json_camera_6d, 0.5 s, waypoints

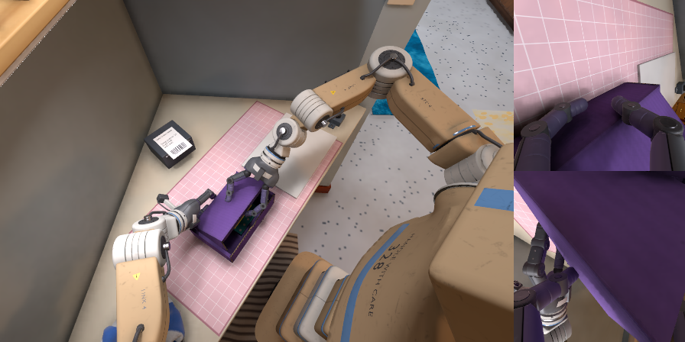R -49 92 669, -55 77 32, 80 59 -7, 48, tips 0 -32 145, 0 33 146. L -142 93 735, 33 -18 93, 50 -80 -33, 27, tips 0 22 146, 0 -21 146. Base. Camera 730, 0 -51 -86
{"right": {"position": [-0.049, 0.092, 0.669], "rotation": [0.242, -0.215, 0.946, 0.801, 0.594, -0.069], "gripper": 0.048, "thumb": [0.000, -0.032, 0.145], "index": [0.000, 0.033, 0.146]}, "left": {"position": [-0.142, 0.093, 0.735], "rotation": [-0.801, -0.571, 0.179, 0.496, -0.801, -0.335], "gripper": 0.027, "thumb": [0.000, 0.022, 0.146], "index": [0.000, -0.021, 0.146]}, "base": [0.000, 0.000, 0.000]}

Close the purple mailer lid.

{"right": {"position": [-0.031, 0.110, 0.676], "rotation": [0.300, -0.197, 0.933, 0.813, 0.565, -0.142], "gripper": 0.050, "thumb": [0.000, -0.032, 0.146], "index": [0.000, 0.034, 0.146]}, "left": {"position": [-0.142, 0.093, 0.735], "rotation": [-0.801, -0.571, 0.179, 0.496, -0.802, -0.334], "gripper": 0.027, "thumb": [0.000, 0.022, 0.146], "index": [0.000, -0.021, 0.146]}, "base": [0.000, 0.000, 0.000]}
